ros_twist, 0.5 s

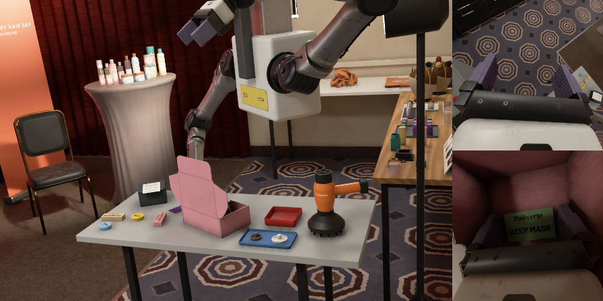R 222 -132 29, -22 61 -76, 94 34 0, 94. L 415 379 753, 82 0 -57, 0 -100 0, 94. Base. Camera 822 1564 830, -35 -89 -28, -91 39 -11

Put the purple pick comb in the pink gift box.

right_twist: {linear: {x: -0.003, y: -0.011, z: 0.143}, angular: {x: 0.00, y: 0.00, z: -0.06}}
right_gripper: {position: 0.054}
left_twist: {linear: {x: 0.000, y: 0.000, z: 0.000}, angular: {x: 0.00, y: 0.00, z: 0.00}}
left_gripper: {position: 0.094}
cmd_vel: {linear: {x: 0.000, y: 0.000}, angular: {z: 0.000}}
